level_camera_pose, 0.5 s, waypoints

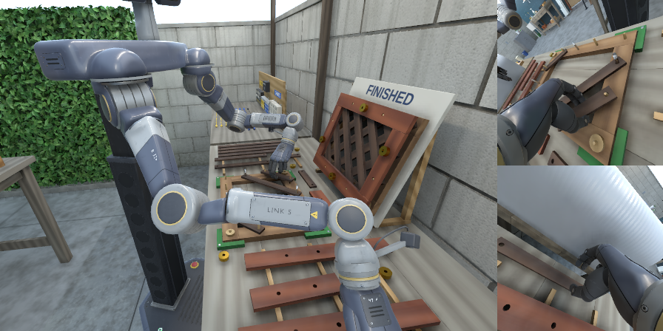R 183 463 210, 0 100 0, 13 0 -99, 40, tips 15 20 124, 24 74 125, 6 75 125, -10 40 66, -21 40 59. L 105 490 925, -1 100 -1, 61 2 79, 26, tips 15 -27 124, 23 -67 125, 6 -67 125, -10 -43 56, -22 -42 51. Base. Camera 536, -2 43 90, 100 4 0
R546616302500600500513500401040t500500500i500500500m500500500r500500500l500500500 L526623481499600499561502579026t500500500i500500500m500500500r500500500l500500500 B500500500

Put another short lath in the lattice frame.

R556616305501600500512500401040l500500499 L526626482499600498560502580011t502489497i499506499m500506498
